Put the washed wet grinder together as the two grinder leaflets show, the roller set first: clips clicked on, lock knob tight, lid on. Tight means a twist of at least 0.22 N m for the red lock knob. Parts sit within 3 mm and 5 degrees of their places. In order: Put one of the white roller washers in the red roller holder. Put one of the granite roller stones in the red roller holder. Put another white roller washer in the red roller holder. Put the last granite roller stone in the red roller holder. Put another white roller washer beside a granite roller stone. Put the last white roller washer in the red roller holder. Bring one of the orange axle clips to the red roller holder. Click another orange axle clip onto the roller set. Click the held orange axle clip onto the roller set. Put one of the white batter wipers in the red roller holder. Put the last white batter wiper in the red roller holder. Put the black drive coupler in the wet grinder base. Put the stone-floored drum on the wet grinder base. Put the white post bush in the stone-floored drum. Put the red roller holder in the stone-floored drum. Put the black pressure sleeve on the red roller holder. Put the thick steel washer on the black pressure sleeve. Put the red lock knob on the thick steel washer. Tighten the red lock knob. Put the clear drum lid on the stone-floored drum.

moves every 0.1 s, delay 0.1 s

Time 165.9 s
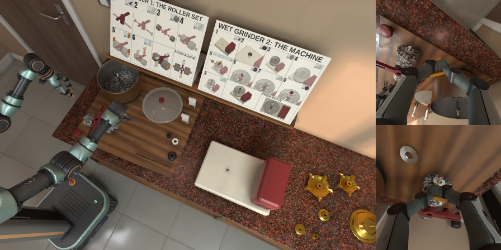C567 R400798376465593508503510401005t500485645i512494640m488520647e377739304 L341781417525597495490508599005t500515645i512507641m488480646e281749358

R499502500499499501500
R499502500499499501500
R499503499499499501500
R499503499499499501500
R499502500499499501500
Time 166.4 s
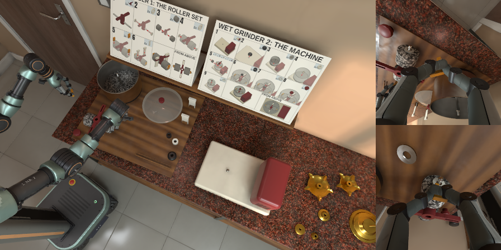C567 R400800376463593505504508400005t500485645i512494640m488520647e378736306 L341781417525597495490508599005t500515645i512507641m488480646e281749358

R498502500499499501500
R498502500
R497503499500499501500
R497503499
R497503500
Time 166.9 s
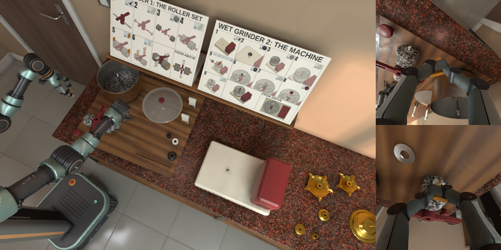C567 R399803377461592503506506400005t500485645i512494640m488520647e380733309 L341781417525597495490508599005t500515645i512507641m488480646e281749358

R497503500
R498504499
R499504499
R499504499
R499504498
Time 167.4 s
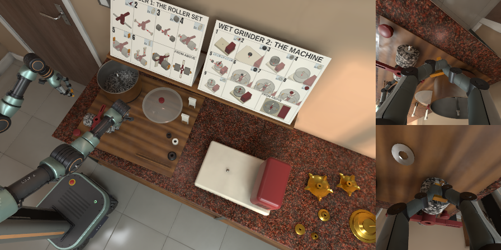C567 R399806377461592503506506400005t500485645i512494640m488520647e380732310 L341781417525597495490508599005t500515645i512507641m488480646e281749358

R499504498
R499504498
R499503498
hold
hold
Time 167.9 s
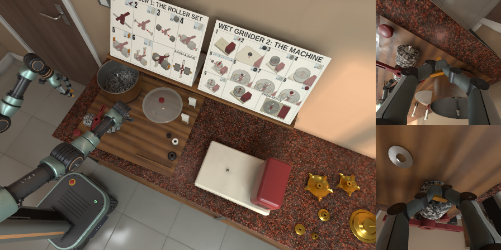C567 R399808377461592503506506400005t500485645i512494640m488520647e381730311 L341781417525597495490508599005t500515645i512507641m488480646e281749358

hold
R499501498
R499504498
R499505498
R499505498
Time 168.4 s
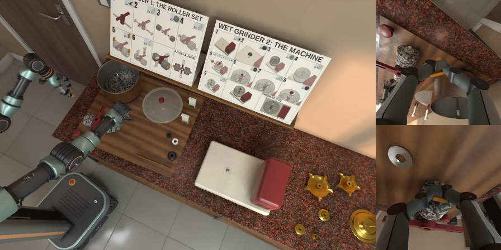C567 R399809378461592503506506400005t500485645i512494640m488520647e381729311 L341781417526597495490508599005t500515645i512507641m488480646e281749358

R499506497
R499506497 Lt500485494m500525488
R499506497
R499507497
R499507497499500499500
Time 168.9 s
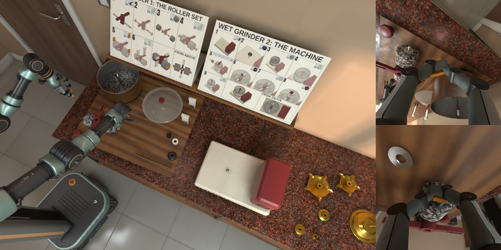C567 R399809378461592504507507400004t500485645i512494640m488521646e383727312 L341781416526597495490508599005t500516646i512507641m488481646e281749358

hold
hold
R498501498499500497500t500514494i500499500m500484496
R496501496498500495500t500505498m500494499
R496502495499500496500t500499500i500501500m500501500
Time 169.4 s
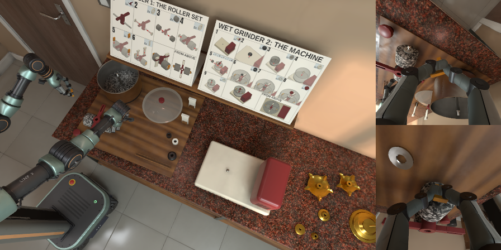C567 R399809378463593502507505400005t500486645i512494640m488521646e382728313 L341781417526597495490508599005t500516646i512507641m488481646e281749358

Rt500498500i500502500m500501500
Rt500497500i500504500m500502499
Rt500496500i500505500m500503499
Rt500489501i500522504m500509500
Rt500487501i500525505m500506500
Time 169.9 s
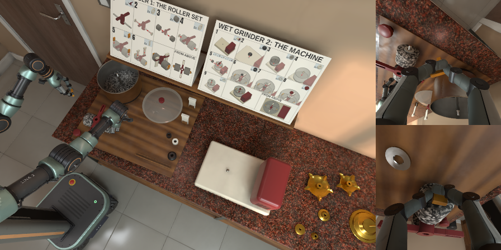C567 R398810377466594502507504400013t500481644i512499641m488525646e379733310 L341781417525597495490508599005t500516646i512507641m488481646e281749358

Rt500487501i500522505m500502501
R498497499t500490501i500514503m500497500
R499489499m500496500 Lt500483493m500523490
R499481499
R501477498
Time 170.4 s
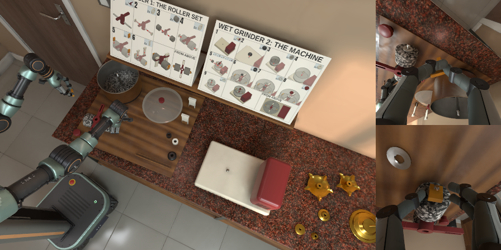C567 R399807377466594502507504400040t500468646i512525646m488526647e378734309 L341781417525597495490508599005t500516646i512507641m488481646e281749358

R503476497t500499500
R504479497t500505500
R503485497t500506500
R502492498t500506500
hold
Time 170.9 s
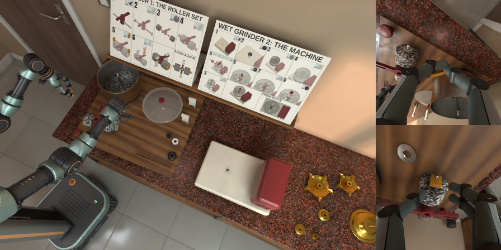C567 R400798376466594502507504400037t500471646i512525646m488526647e378736308 L341781417525597495490508599005t500516646i512507641m488481646e281749358

hold
hold
R510498494501499497500t500496500i500504500m500504500 L499499499498494501500
R521497489503497493500t500488500i500512500m500511500 L500500498496487501500
R531498484505494490500t500489500i500511500 L501501498495482502500
R538497481506493488500 L501502497494479502500
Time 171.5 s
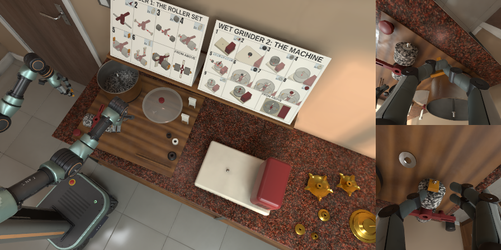C567 R405797374471596503510506401043t500469646i512530647m488530647e378737305 L341781417525597494480511597005t500516646i512507641m488481646e282749358

R543496478506493486500 L500502497492475503500
R544496477507492484500 L500502498492474503500
R546495476507491483500m500501500 L500502498492473503500
R545494475506492483500 L500503498492473503500
R544494475506492482500 L500502498492473504500
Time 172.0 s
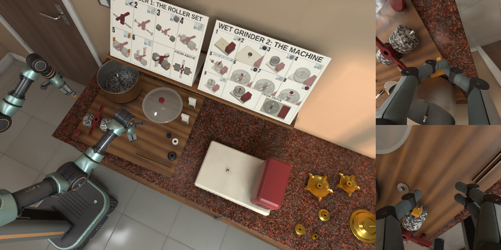C567 R430796363496599513527513405057t500462646i512537646m488536646e383745293 L342783416523597492438521576005t500516646i512507641m488481646e282748359

R543494474507492481500 L500502497492473504500
R542493474506492481500 L501502497492473503500
R543492473506491481500 L500503497491473503500
R542491473506491481500 L500503498492474504500
R542491473505492480500 L500503498492473504500
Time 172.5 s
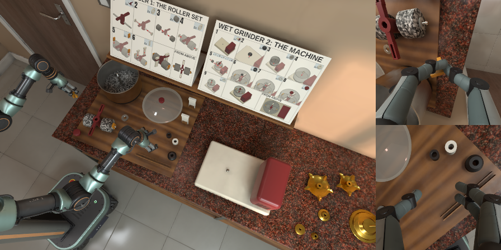C567 R455792350527593526547511412057t500462646i512537646m488537646e388750274 L342785414522597488408525531005t500516646i512507641m488481646e283747360

R541490472505492479500 L501502497492473504500
R540489472505491479500 L500502498492473505500
R535489474504492481500 L500502498492473505500
R529490477504493484500 L500502497492473504500
R521492483503495488500 L500503497492474504500
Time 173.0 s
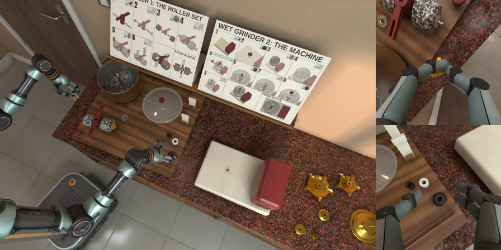C567 R479787335553574541562498422057t500462646i512537646m488537646e394748252 L343787413521596484404517478005t500516646i512507641m488481646e284746361

R515494488502497491500 L500503498492473505500
R507496494 L500502499492473505500
L500503498492473505500
R499499500500500499500 L500503498492473505500
R498499500 L501502497492473505500
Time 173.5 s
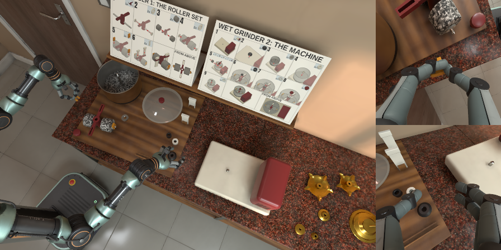C567 R486784330560565546566493425057t500462646i512537646m488537646e397746245 L344789412521596479427502432005t500516646i512507641m488481646e284746361

L501502498492474505500
L500502498492473505500t500482492m500522491
L500502498492473506500
L500503497492474506500
L501502498492473506500
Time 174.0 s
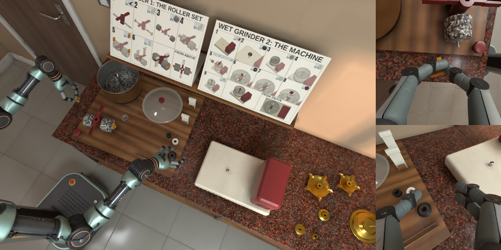C567 R486784330560565546566492425057t500462646i512537646m488537646e396746244 L345791411523594476470483406005t500516646i512507641m488480646e284745362

L501502498492473506500
L501502498492473506500
L500503498492474507500
L500503498491473507500
L501502498491473507500
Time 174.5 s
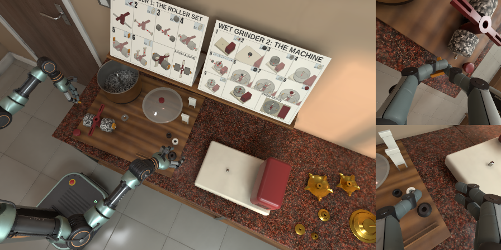C567 R486784330560565546566492425057t500462646i512537646m488537646e396746245 L346793410524593473521468408005t500516646i512507641m488480646e284745362

L500502498492474507500
L500502497492474507500
L500503497491474507500
L501503498491474507500
L501502499492474508500
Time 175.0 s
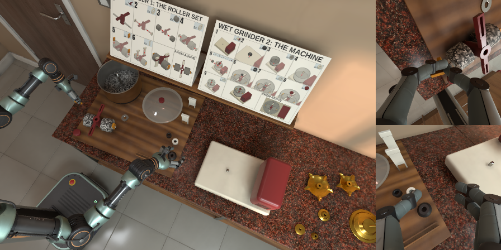C567 R486784330560565546566492425057t500462646i512537646m488537646e396746245 L347794409526592470566461436005t500516646i512507641m488480646e284745363

L500502498491474508500
L500502498491474507500
L500502498492475507500
L500502498492477507500
L500502498493481506500
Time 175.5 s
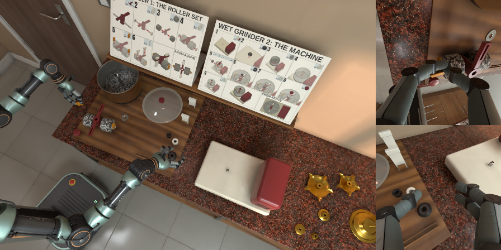C567 R486784330560565546566492425057t500462646i512537646m488537646e396746245 L348796408528591468592466482005t500516646i512507641m488480646e284745363

L500501499495486505500
L500500499496490503500
L499499499498494501500
hold
hold
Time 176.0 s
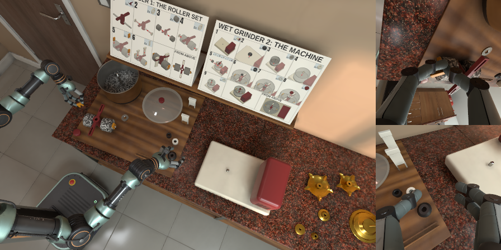C567 R486784330560565546566492425057t500462646i512537646m488537646e396746245 L349797408529590467596473509005t500516646i512507641m488480646e284745363

L499499500
hold
hold
hold
R498498500 L498498500
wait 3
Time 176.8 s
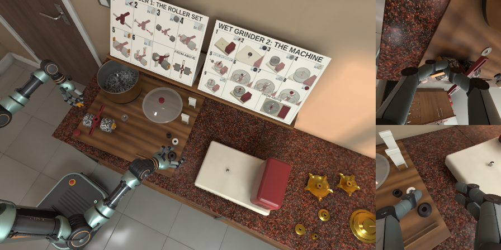C567 R486784330560565546566492425057t500462646i512537646m488537646e396746245 L348797408529590467596473509005t500516646i512507641m488480646e283745363

B500497503
B500490511
B501479522
B501467534
B502457545
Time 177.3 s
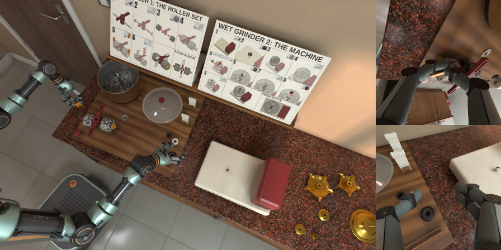C567 R487784335559565548568492427057t500462646i512537646m488537646e401746246 L347797408530590468595472512005t500516646i512507641m488480646e284745361

R503501498 B503448554
B504442559
B504438565
B505437568
B505435570
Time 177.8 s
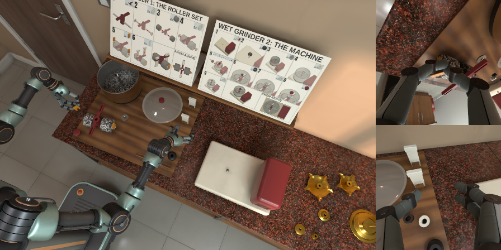C567 R497784364546565561583492445057t500462646i512537646m488537646e430746256 L344797402537590476590472534005t500516646i512507641m488480646e292745344

B505437566
B505441562
B504445558
B503453550
B502460542
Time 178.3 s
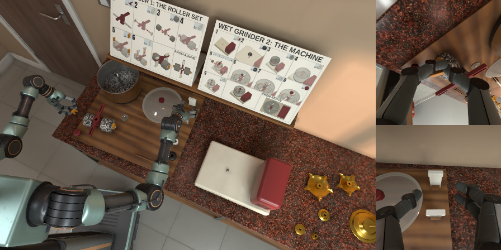C567 R499785396530565570594492467057t500462646i512537646m488537646e460746276 L341797396541590485579473555005t500516646i512507641m488480646e305745327

B501472531
B500482520
Lm500522492 B500493508
hold
hold
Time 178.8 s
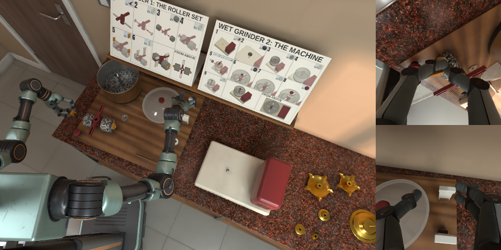C567 R497784407524565572597492475057t500462646i512537646m488537646e471746286 L340797394542590489574473561005t500515646i512507641m488480646e311745321

hold
hold
hold
R498501490502501498500 L505499497497494500500
R495502479505501495500 L510499495494489499500
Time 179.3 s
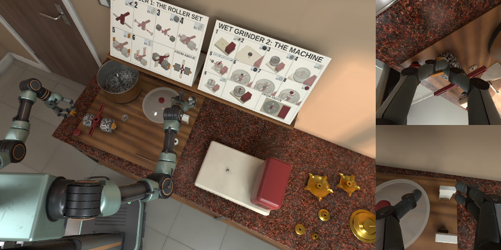C567 R497784407524565572596492475057t500462646i512537646m488537646e471746286 L340797394543590489574473562005t500515646i512507641m488480646e311745321

R493504471507501494500 L514499493492485498500
R493505466508501494500 L516499492491484499500
R492508462509501493500 L514500494492486499500
R492509461509500493500 L510500496494490499500
R493508466507499495500 L504499497
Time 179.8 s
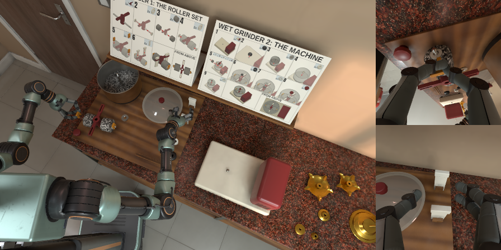C567 R494788389533551580594484471057t500462646i512537646m488537646e473747266 L348797391548587488554482582005t500515646i512507641m488480646e314746319

R494507472505499497500
R495505479504499498500 L499499499500500500500
R496503484503499498500
R498501491
hold
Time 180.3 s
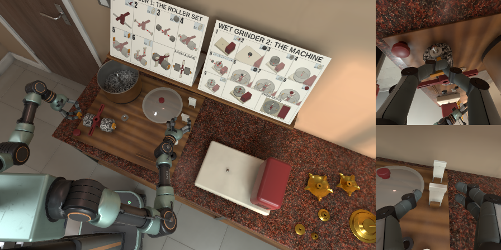C567 R492791378533543584594482472057t500462646i512537646m488537646e475744252 L349797391548587487552484584005t500515646i512507641m488480646e315746319

hold
hold
L499501499
L500503499500500499500
L500504499500501499500
L499504500500501499500
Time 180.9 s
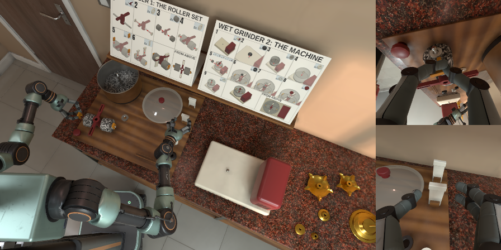C567 R492791377533542584594482472057t500462646i512537646m488537646e475744251 L349798391548587487552483584005t500515646i512507641m488480646e315746319

L499505500500501499500
L500505500500501499500
L500504500500501499500
L500504500499501499500
L500504500499501499500
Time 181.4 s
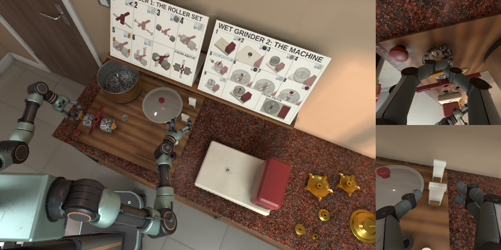C567 R492791377533542584594482472057t500462646i512537646m488537646e475744251 L349800391550586486553483583005t500515646i512507641m488480646e314745320

L500505500500501499500
L500504499
L501503498
L502504498
L502504498
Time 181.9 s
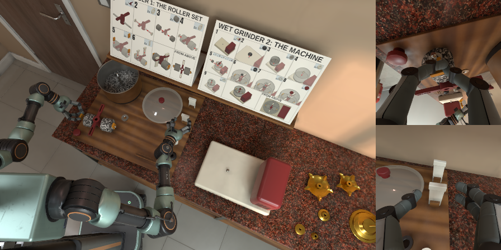C567 R492791377533542584594482472057t500462646i512537646m488537646e475744251 L350803391550585484555483582005t500515646i512507641m488480646e314744322

L501504499
L500505499
L499504499
L499505499
L499499499
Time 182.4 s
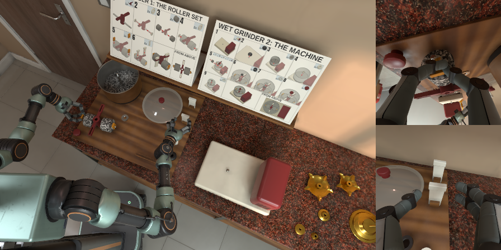C567 R492791377533542584594482472057t500462646i512537646m488537646e475744251 L351806391550585484555483582005t500515645i512507641m488480646e314743322

hold
hold
L500498499
hold
hold
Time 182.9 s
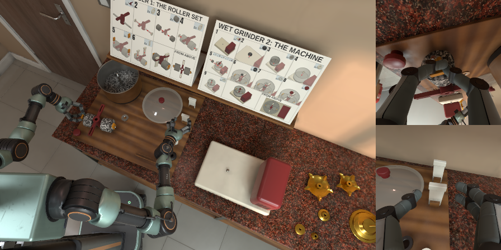C567 R492792377533542584594482472057t500462646i512537646m488537646e475744251 L351806391550585484554483582005t500515645i512507641m488480646e314743322

L499498499
L499496499
L498496499500501499500
L498498499
L497501499
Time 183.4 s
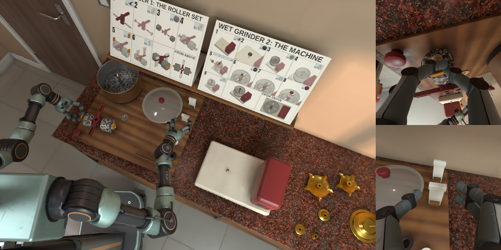C567 R492791377533542584594482472057t500462646i512537646m488537646e475744251 L351805391551585484555483582005t500515645i512507641m488480646e314744322

L498503499
L499504500
L499505500
L499505499
L499504498
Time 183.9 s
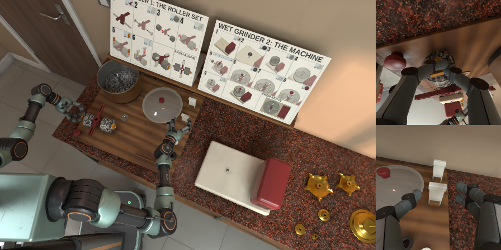C567 R492791377533542584594482472057t500462646i512537646m488537646e475744251 L350807391551584484555482582005t500515645i512507641m488480646e314743323

L499503499
hold
hold
hold
hold
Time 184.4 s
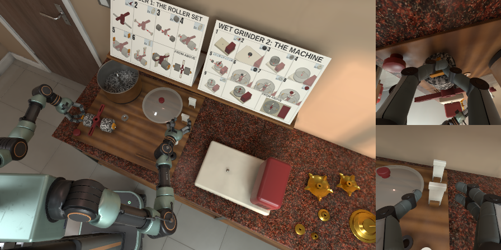C567 R492791377533542584594482472057t500462646i512537646m488537646e475744251 L350808391551584484555482582005t500515645i512507641m488480646e314742323

L498504499
L498506499
L498506498
L499506498
L499507498
